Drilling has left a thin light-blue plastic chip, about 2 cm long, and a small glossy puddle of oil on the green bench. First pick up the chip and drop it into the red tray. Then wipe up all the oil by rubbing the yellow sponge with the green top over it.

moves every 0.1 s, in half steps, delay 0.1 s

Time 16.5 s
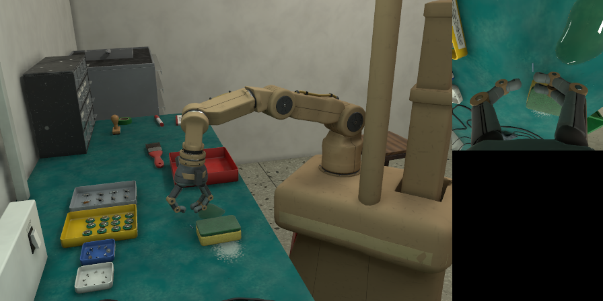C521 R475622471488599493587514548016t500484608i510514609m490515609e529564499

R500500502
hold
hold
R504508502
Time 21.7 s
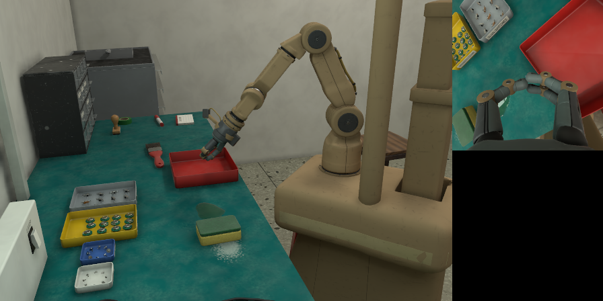C521 R481611527435576503532524591000t500493608i510505609m490505609e556530525

R501534592533496512500
R494552583531496506500
R487564567526498500500
R487560545514502495500
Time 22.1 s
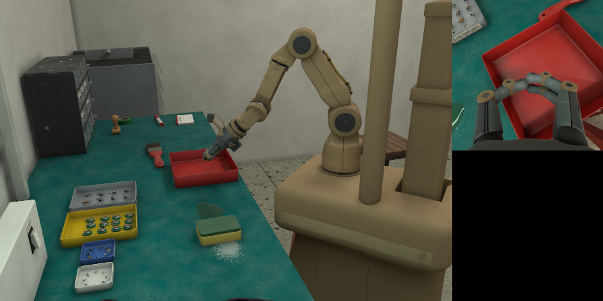C521 R481618544430569515527507596000t500493608i510505609m490505609e549533530

R490546523504502494500
R493524509
R498508502
hold
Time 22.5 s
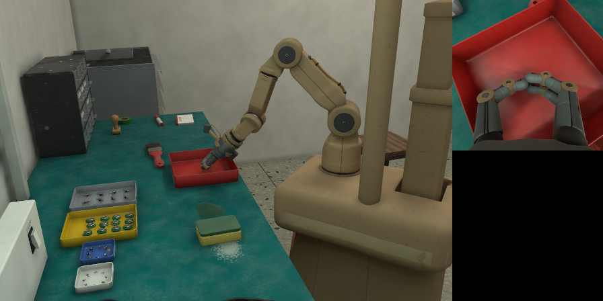C521 R478628550432571519528500596000t500493608i510505609m490505609e540540533

R500500502
Rt500502499i500499500
R500496502t500501500m500499500
R500494502t500499500i500501500m500501500
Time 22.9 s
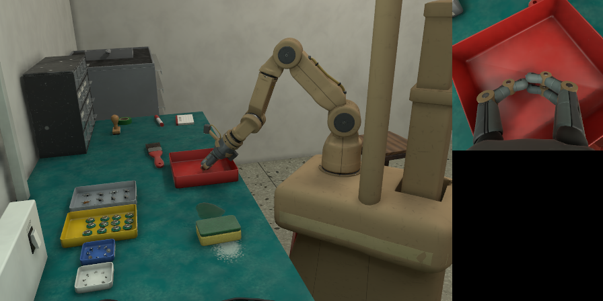C521 R478628550432571520528500596000t500493608i510505609m490505609e540540533

R502488500t500498500i500502500m500502500
R506478498t500497500i500503500m500503500
R515460487t500494500i500506500m500506500
R522444472t500490500i500511500m500511500
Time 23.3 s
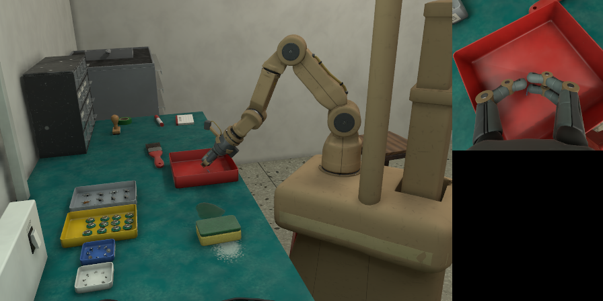C521 R479625549432571520528500596000t500492608i510506609m490506609e543538532

R525442454t500485501i500516500m500516500
R525450438t500483500i500518500m500518500
R523464430t500482505i500519505m500519505
R523478426500498500500t500483509i500519511m500520511
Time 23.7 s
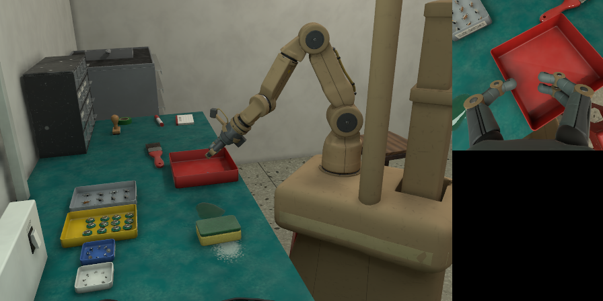C521 R485612537432570520528500596034t500475609i510523609m490523609e555530526

R524486418500494500500t500482513i500520513m500520513
R525492408498490498500t500484509
R523498404498486498500i500509504m500509504
R523502404498482498500i500506501m500505501
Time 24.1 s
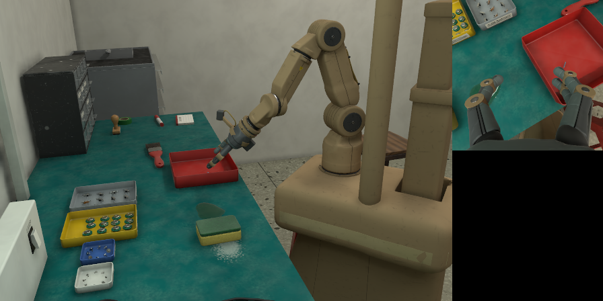C521 R490609518431570517524500597077t500454621i510545622m490545622e561528520

R523506406498476498500t500497500
R523508406498470500500i500502500
R523510406498466500500
R525510408498464498500
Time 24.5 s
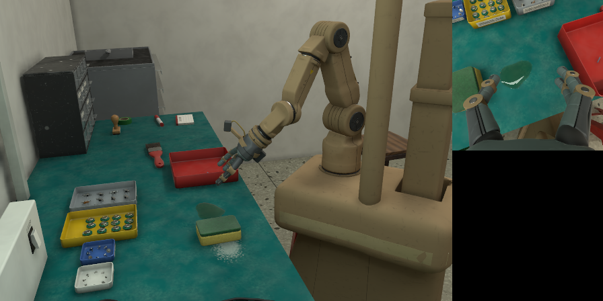C521 R494610499429570506508500600085t500450622i510549623m490549623e562528514

R525512408498464498500
R525514408498466500500
R523518412498472500500
R522518420498478498500
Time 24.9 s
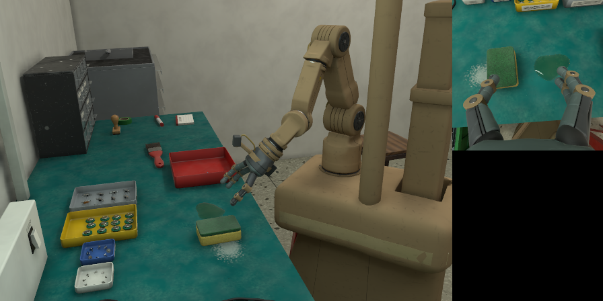C521 R501613475430570487481499598085t500449622i510549623m490549623e562530508

R516514445498486498500
R510508471
R505502488
hold
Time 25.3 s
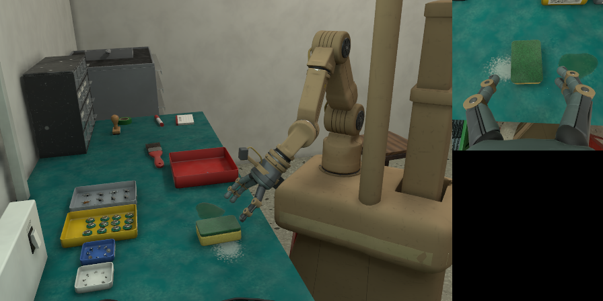C521 R504616465432571481473500596085t500449622i510549623m490549623e561533502

hold
hold
hold
hold
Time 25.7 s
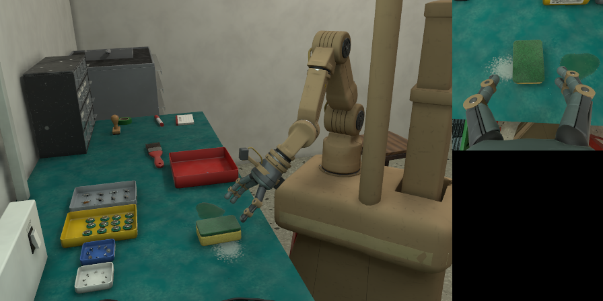C521 R504616464432571480473500596085t500449622i510549623m490549623e561533501

hold
hold
hold
hold
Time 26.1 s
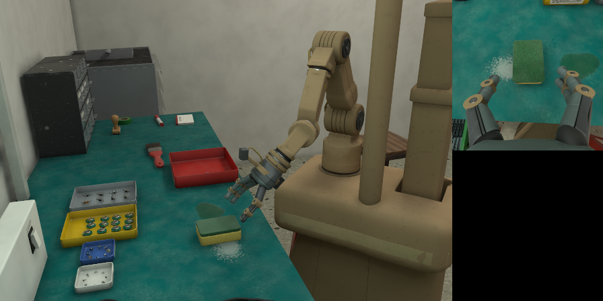C521 R504616464432571480473501596085t500449622i510549623m490549623e561533501

hold
hold
hold
hold
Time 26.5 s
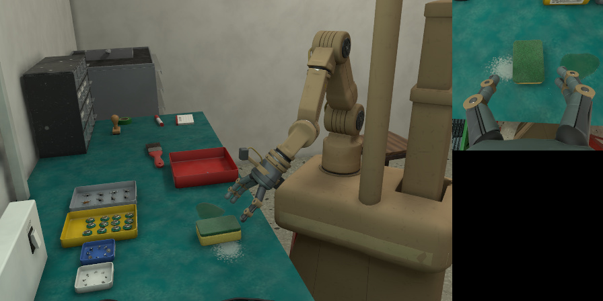C521 R504616464432571480473501596085t500449622i510549623m490549623e561533501

hold
hold
hold
hold
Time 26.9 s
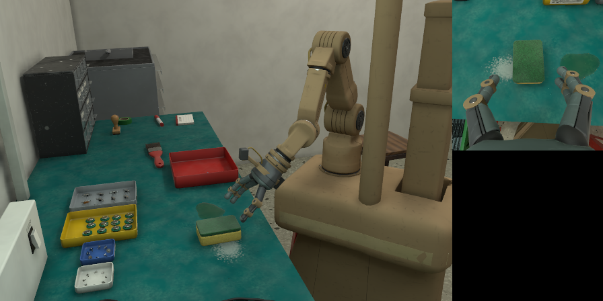C521 R504616464432571480473500596085t500449622i510549623m490549623e561533501

hold
R490508501
R480518498
R469530494500498500500
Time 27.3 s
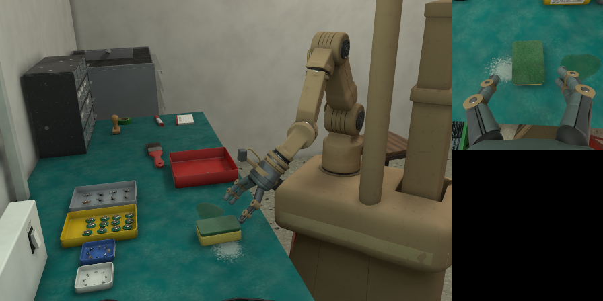C521 R502617464432571480473500596085t500449622i510549623m490549623e560533501

R461538493
R461538493
R467532492
R480520496
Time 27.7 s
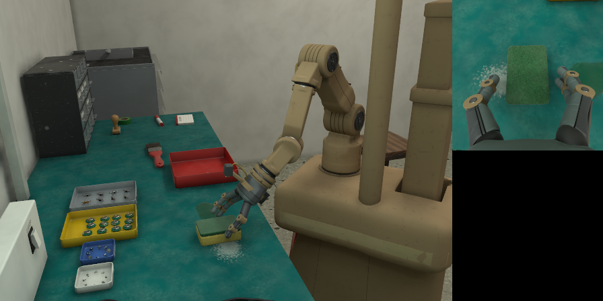C521 R494625462432571480472500596085t500449622i510549623m490549623e553539496

R490510499
hold
R498500502
hold
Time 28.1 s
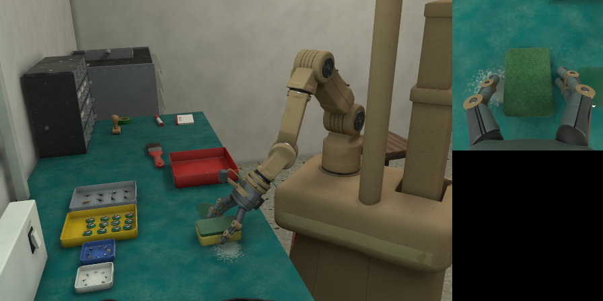C521 R492627461432571480472500596085t500449622i510549623m490549623e550542494

hold
R500500502t500509500i500492500m500493500
Rt500520501i500480501m500480501
Rt500519500i500481500m500481500
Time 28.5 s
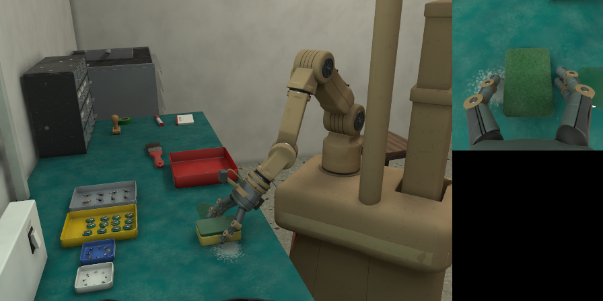C521 R492627461432571480472500596078t500453622i510546623m490546623e550542494

hold
Rt500507499
hold
Rt500504500m500496500
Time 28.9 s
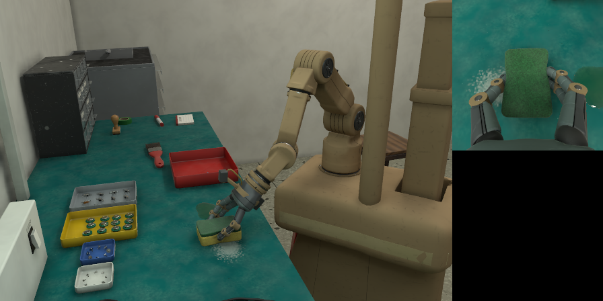C521 R492627461432571480472500596053t500466623i510532623m490533623e550542494

Rt500504500
hold
hold
R498494506
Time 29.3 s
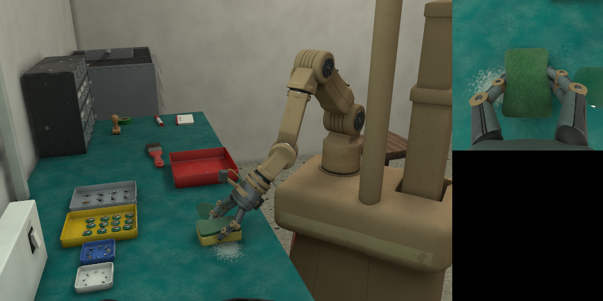C521 R492627461432571480472500596052t500466623i510532623m490533623e550542494

R499484512
R496472526
R491464541
R488474557
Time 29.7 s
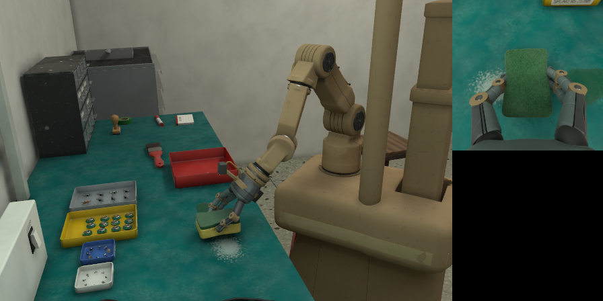C521 R492623465432571480472501596051t500466623i510532623m490533623e551540497

R487492567
R487510569502502500500
R489522563
R493522545
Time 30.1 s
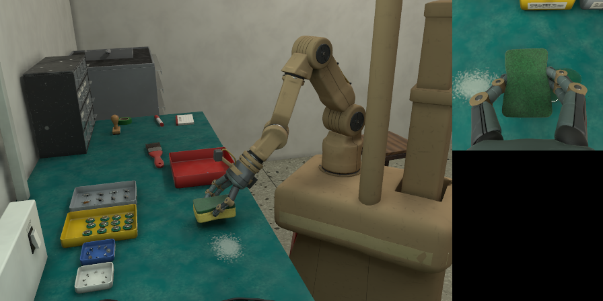C521 R489622479432571480472500596051t500466623i510532623m490533623e551536505

R498516524
R499506510
hold
R500500504
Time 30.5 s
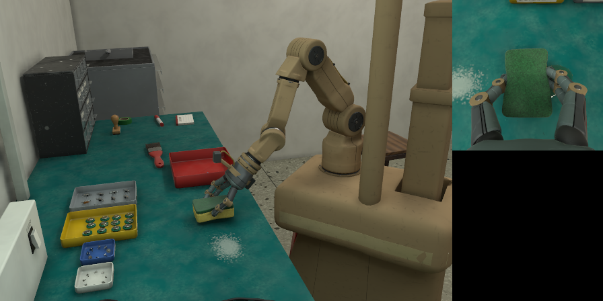C521 R488625483432571480472500596051t500466623i510532623m490533623e548537507

hold
hold
R500514502
R504526502
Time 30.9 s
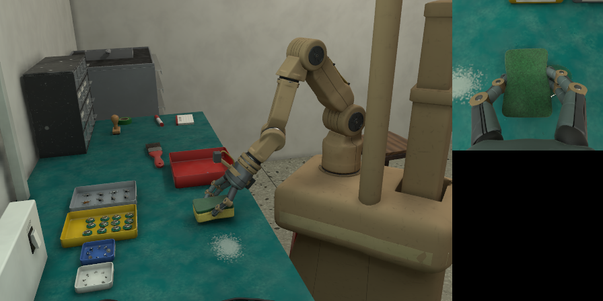C521 R488625483432571481472500596051t500466623i510532623m490533623e548537507

R523520508
R539506517
R523502514
R490502507
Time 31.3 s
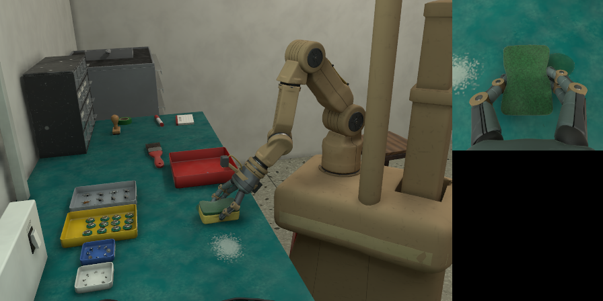C521 R493628485432571480472500596051t500466623i510532623m490532623e547538506

R458502501
R438500497
R444500500
R469502508
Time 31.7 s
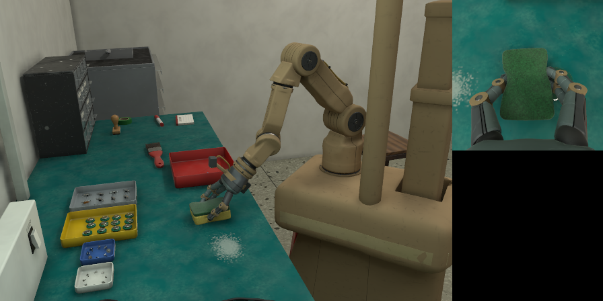C521 R484629484433571481472500596051t500466623i510532623m490532623e544540506

R506502522
R536500531m500497500
R551500538m500497500
R549502536
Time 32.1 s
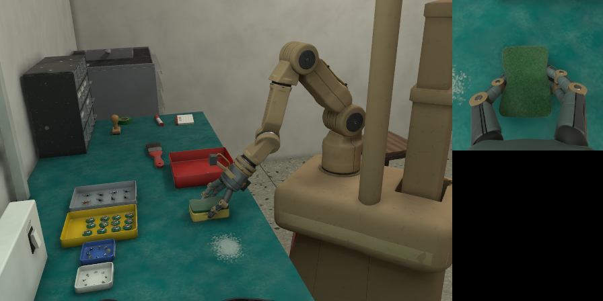C521 R485629488432571480472500596051t500466623i510531623m490531623e543539509

R520502529m500498500
R485502519
R455500509
R436500505
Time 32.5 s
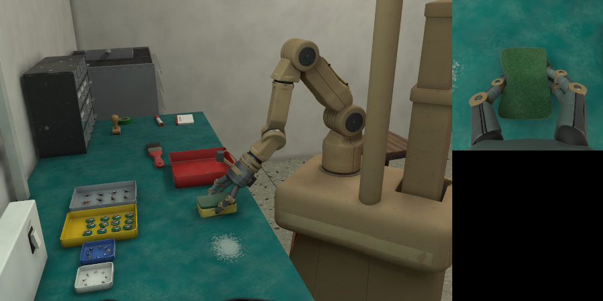C521 R488629494432571480472500596051t500466623i510531623m490531623e544538511

R444502506
R469502510
R505500520m500498500
R536500529m500497500
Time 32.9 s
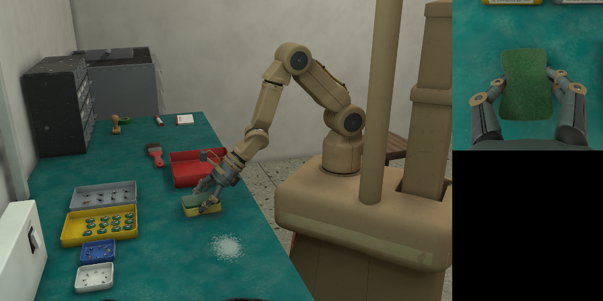C521 R479629494433571480472500596051t500466623i510531623m490531623e540541513

R553502532m500498500
R552502528
R525502516
R492502505
